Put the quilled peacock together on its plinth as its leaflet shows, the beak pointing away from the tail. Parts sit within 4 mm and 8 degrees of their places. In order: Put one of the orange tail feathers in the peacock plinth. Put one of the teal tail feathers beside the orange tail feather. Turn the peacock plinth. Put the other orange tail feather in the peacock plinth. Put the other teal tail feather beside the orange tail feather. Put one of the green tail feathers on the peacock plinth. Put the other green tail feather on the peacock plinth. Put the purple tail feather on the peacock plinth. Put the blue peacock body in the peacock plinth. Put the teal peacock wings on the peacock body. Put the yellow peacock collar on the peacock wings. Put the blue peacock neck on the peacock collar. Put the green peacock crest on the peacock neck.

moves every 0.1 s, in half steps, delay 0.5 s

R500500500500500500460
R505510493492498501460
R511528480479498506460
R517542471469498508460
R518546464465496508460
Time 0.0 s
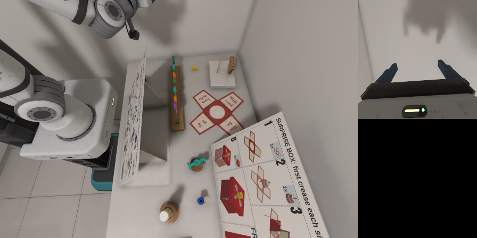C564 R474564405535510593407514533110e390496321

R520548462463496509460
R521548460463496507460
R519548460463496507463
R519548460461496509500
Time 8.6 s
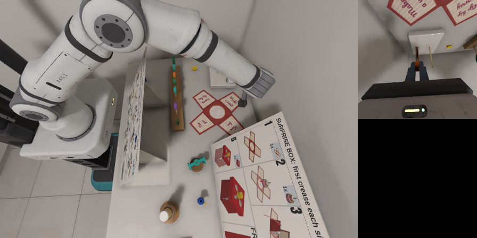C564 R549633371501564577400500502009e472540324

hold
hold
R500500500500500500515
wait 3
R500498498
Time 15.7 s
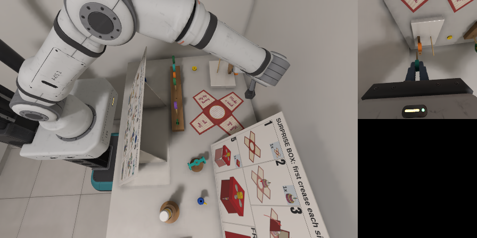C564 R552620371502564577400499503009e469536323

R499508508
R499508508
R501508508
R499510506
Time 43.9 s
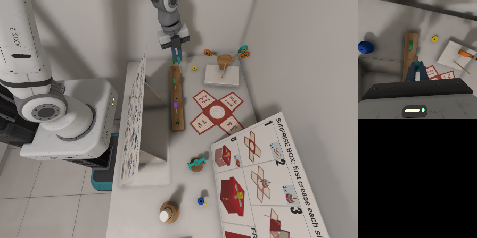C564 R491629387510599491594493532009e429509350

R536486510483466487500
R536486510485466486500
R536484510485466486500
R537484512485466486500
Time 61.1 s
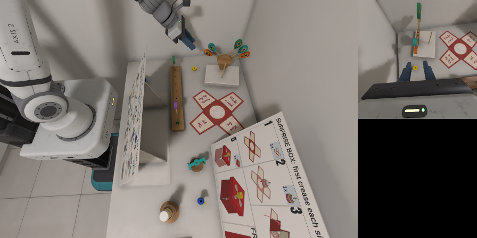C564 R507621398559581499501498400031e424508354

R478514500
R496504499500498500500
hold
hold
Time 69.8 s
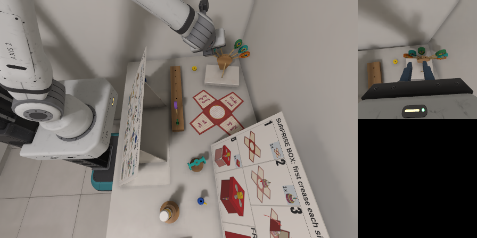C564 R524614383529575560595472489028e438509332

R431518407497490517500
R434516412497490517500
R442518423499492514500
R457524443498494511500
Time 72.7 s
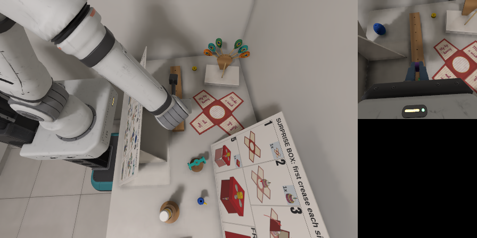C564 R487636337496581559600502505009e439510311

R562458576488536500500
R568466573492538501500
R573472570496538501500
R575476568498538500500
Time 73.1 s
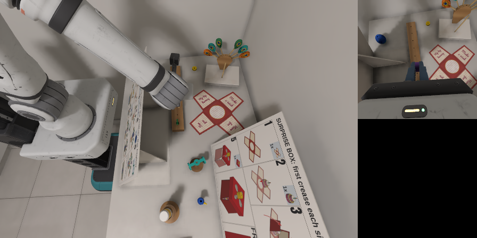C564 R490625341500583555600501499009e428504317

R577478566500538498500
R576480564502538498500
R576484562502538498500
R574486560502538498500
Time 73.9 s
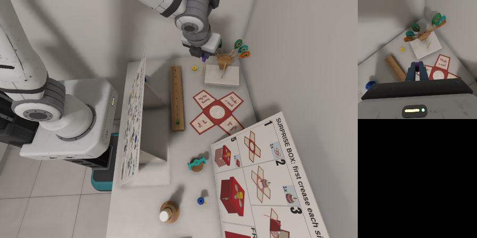C564 R519610372523590537586500448009e430505331

R549492546503538493500
R540494544503538493500
R533498539503538493500
R524500534503538493500
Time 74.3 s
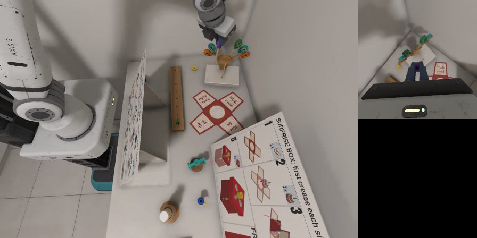C564 R533607385533589530569499427009e437510339

R517502529503536491500
R508504525503536491500
R502506520503538491500
R495508515502538489500
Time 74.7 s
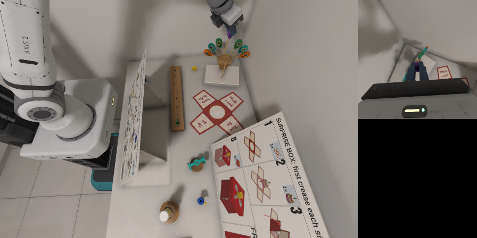C564 R544606394543588521546498411009e442514346

R492508512502536489500
R491508504502534489500
R491508495503530491500
R491510483501522494500
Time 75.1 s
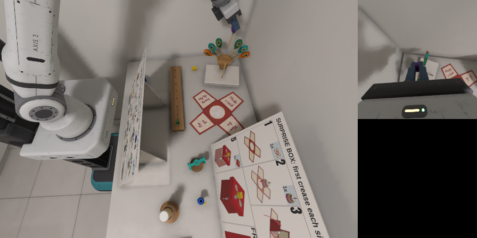C564 R548606401552585509522498402009e443518352

R492508475500514498500
R495504481
R499500492500502500500
hold
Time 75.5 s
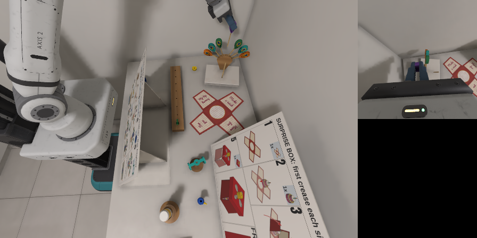C564 R547608403559581496496498400009e443520358

R498500500
hold
R499502496
R499504492
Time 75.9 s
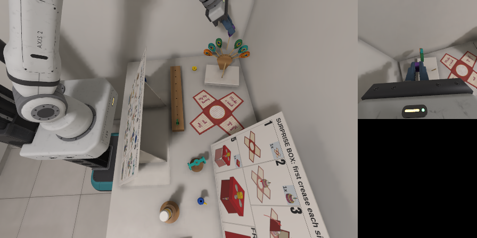C564 R545609400560579490485499401009e442519358

R498504488
R498504488
R498504490
R498506490
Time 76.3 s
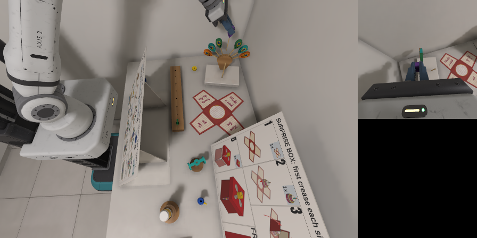C564 R545610399560579490484499401009e442519358

R499508492
R499510496
R500510498
R500510500
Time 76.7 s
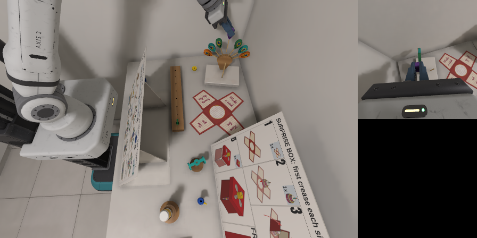C564 R545610397560579490485499401009e442519357

R500512500
R500512500
R500512500
R500512500
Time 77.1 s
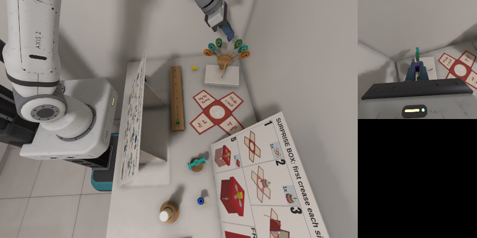C564 R544612396560579490485499401009e442519357

R500514500
R500512500
R498508500
hold
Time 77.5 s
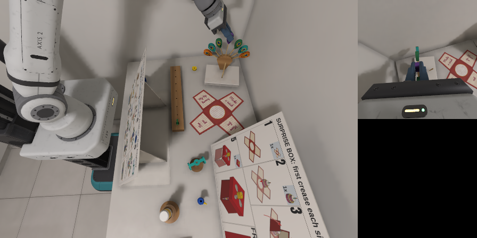C564 R544614396560579490485499401009e443519357

hold
R500500500500500500500
hold
hold
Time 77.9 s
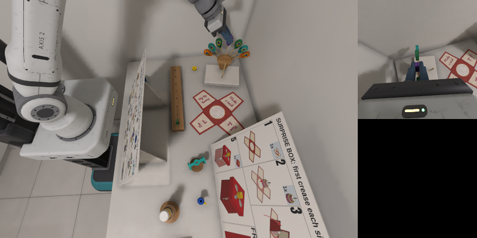C564 R545617396560579489485499401009e444520358

hold
R500500500500500500515
hold
hold
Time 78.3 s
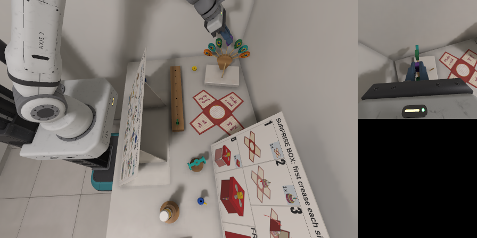C564 R544617396561579489485499401009e444520358

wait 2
R494486501
R486464502
R465458500500502502500
R442472496500506502500
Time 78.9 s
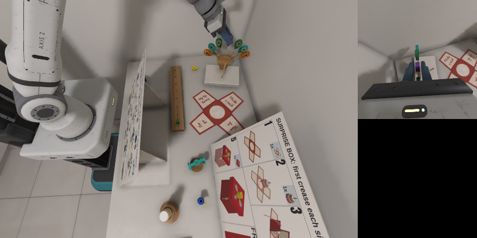C564 R544617396561579489485499401023e444520358

R422498494500508502500
R407520490500508502540
R398534488500510502540
R396538486500512502540
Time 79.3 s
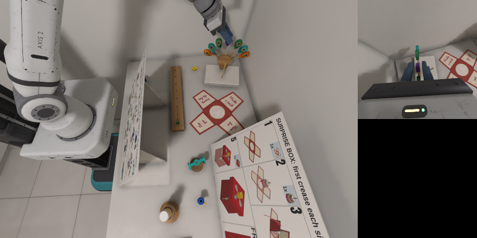C564 R543614396561579489485499401024e442519357

R396538486500510502533
R396538486501510504500
R396538486501510504500
R396540486500512502500
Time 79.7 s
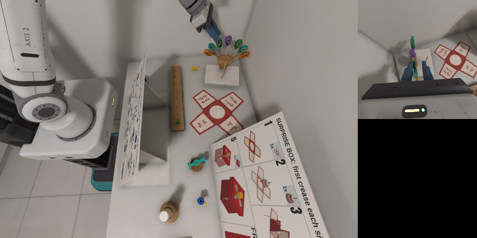C564 R528612395559580487480499402024e433513355

R396540486500512502500
R396538486501510504500
R396538488501510504500
R396538486501510504500
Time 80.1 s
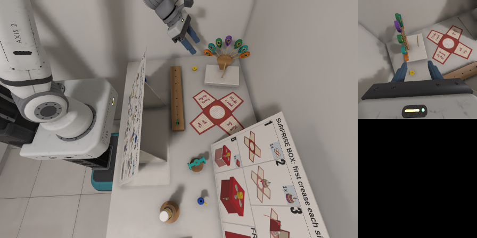C564 R507620392557580483473499404060e424508355

R396540486501510504500
R396540486501512504500
R398538488500512502500
R401536489500510502500
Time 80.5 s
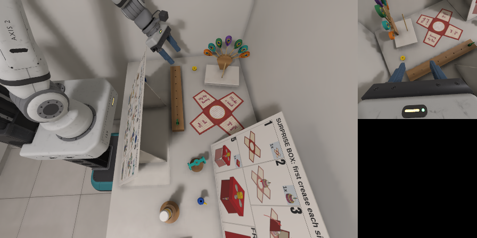C564 R485628389555581479466499406066e417506356

R411534489501508504500
R425530491501508504500
R450520493
R477508498
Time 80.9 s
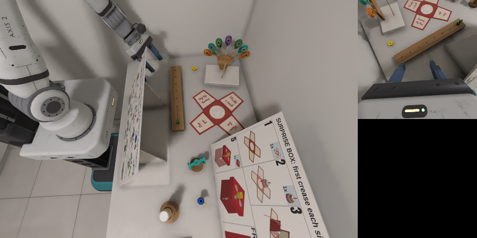C564 R464636386552582475459499409066e411506360

hold
hold
R500500500
hold
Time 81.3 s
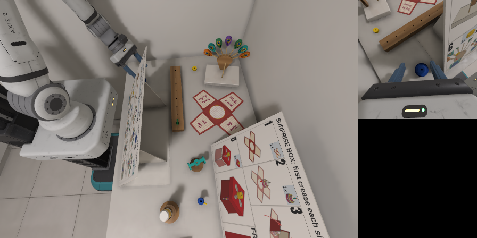C564 R445642383550582472453499412066e405508366

R502512498500506500500
R508530497500512500500
R509546494500516500500
R509556492500516500500
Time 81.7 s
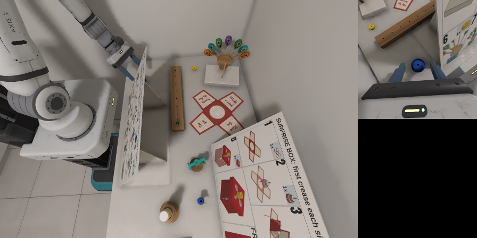C564 R443643383549582472452499412066e404508367

R505552495500510500500
R502540500500504500476
R500524500
R500512500
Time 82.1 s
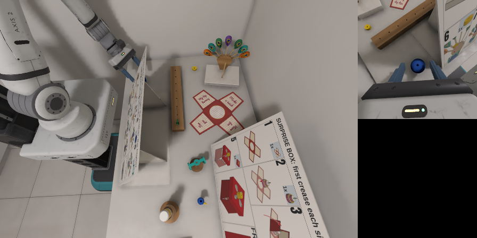C564 R443647382547583469447499415066e405510370

hold
hold
hold
R504476501502498502500
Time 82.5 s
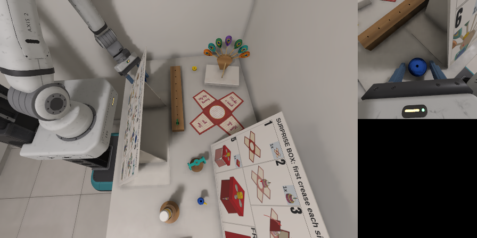C564 R444657381545582466442499419060e410517380

R513450506502494502500
R535432516503482506500
R558426530501470508500
R572422538504464509500
R576420537504462509500
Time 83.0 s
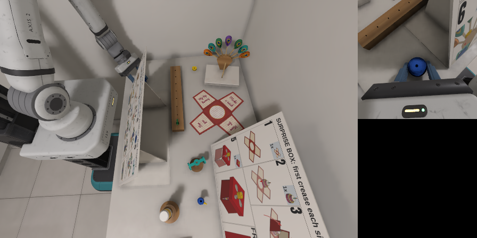C564 R444658381545582466442499419046e410519381

R577424533504462509500
R583428530503462506500
R588434525503460504500
R593438520502460500500
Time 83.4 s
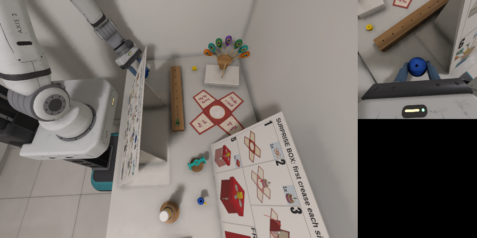C564 R451646385546585473452498412045e410510368

R598444513502460498500
R601448508501460496500
R602454504501460494500
R602458502501460492500
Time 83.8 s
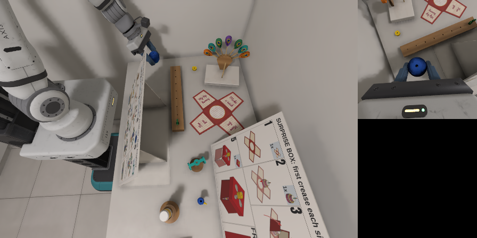C564 R467630392545589488477498403045e410503353

R601466498501460492500
R599472495503460491500
R588484490503462491500
R579492488501466494500
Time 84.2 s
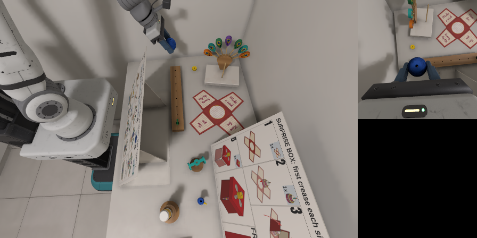C564 R487619396546589503506500400045e413502346

R569504486499468496500
R562514481499468496500
R557524476501466496500
R554534470503466495500
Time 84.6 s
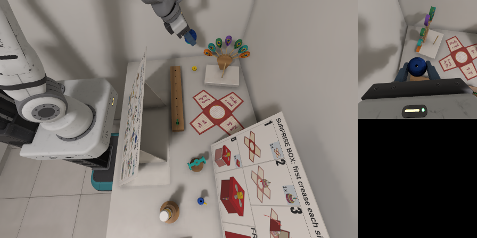C564 R505612396547587515530500405045e420503343

R553546466502466498500
R551552467502468498500
R550550473502474498500
R544542482502482498500
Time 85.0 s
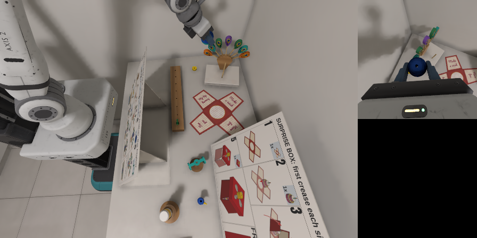C564 R523612393544585529554500416045e430507342

R535530492
R522516498
R508506499
hold
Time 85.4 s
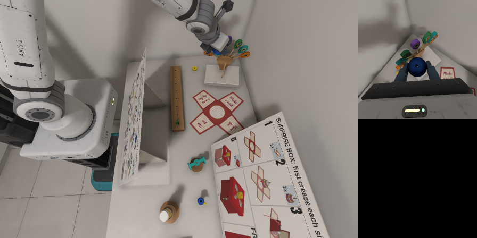C564 R534621386537584540572501431045e443513339

hold
hold
R498502500
R498504498
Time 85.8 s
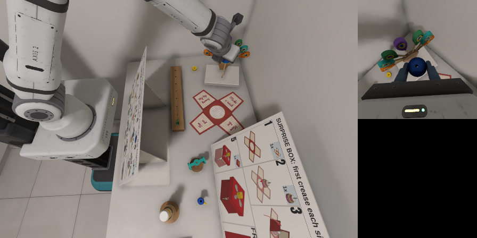C564 R541628384534583544578501437045e452520339

R500508498
R500510500
R500512500
R500510500
R500510500
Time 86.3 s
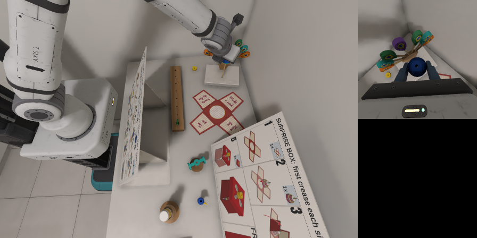C564 R541628384535583543578500437045e452520339

R500512500
R498510500
hold
hold
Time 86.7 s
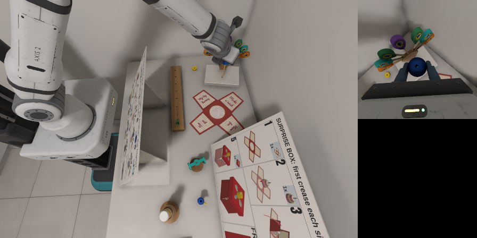C564 R541631384535583543578501437045e453520339

hold
R500522500
R500542500
R500556500
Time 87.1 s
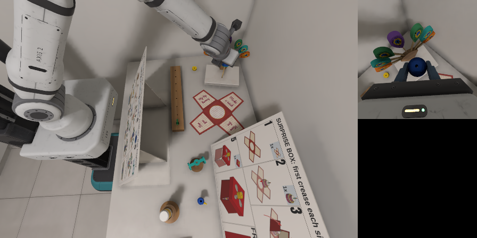C564 R541633384535583543578500437045e454521339

R500554500
R498556500
R500556500
R500548500
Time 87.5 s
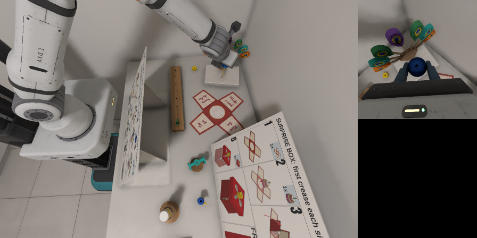C564 R541636384535583543578500437046e454522339

R500536500
R500520500
hold
hold
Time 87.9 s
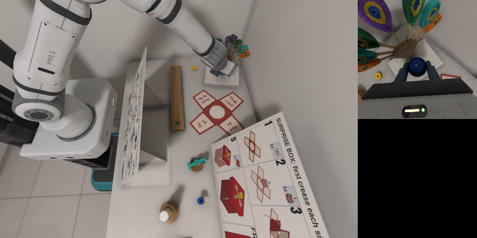C564 R541646384535583543578501437045e460528341

R498500498500500500516
hold
R500500500
hold
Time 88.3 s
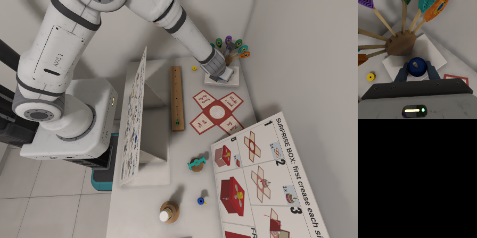C564 R541654384535583543578501437045e464532342

hold
hold
R497496496
R487482486
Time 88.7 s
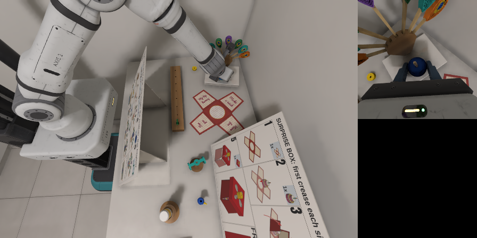C564 R541654383535583543578500437053e464532342

R477466472
R469456463
R466458455500498500500
R466468435500488500500
R467480415502476500523
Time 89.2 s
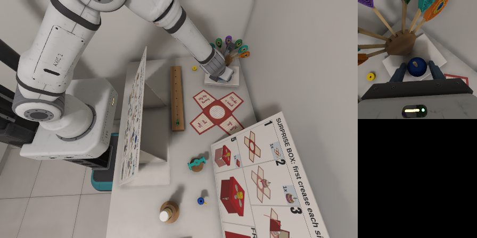C564 R541654383535583543578501437061e464532342

R468490400504468499500
R465494396504464499500
R465496395502464500500
R465498395502464502500
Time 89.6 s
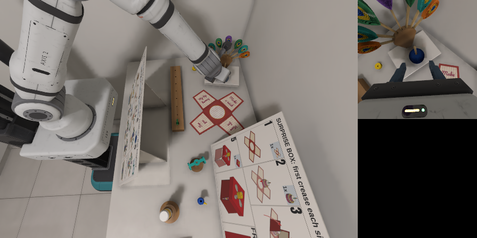C564 R534645375534583544578500438061e458525337

R465498395502464502500
R465498393504464499500
R463498393504464499500
R465500395502464502500
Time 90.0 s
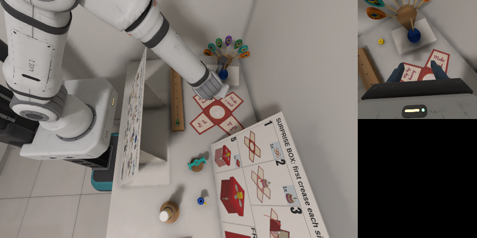C564 R527643355524581553591501457076e456521324

R467500394502466502500
R467500392502466500500
R468500390504464499500
R469500392502464500500
